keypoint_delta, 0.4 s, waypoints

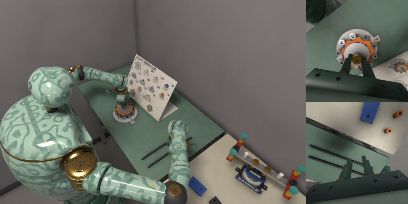R 107 887 506, 0 100 0, -30 0 -95, 30. L -194 912 876, -1 100 0, 12 0 99, 29. Base. Camera 1002, 0 71 71, 100 0 0

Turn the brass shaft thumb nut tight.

R500500500 L500494501502500517498500482 B500500500
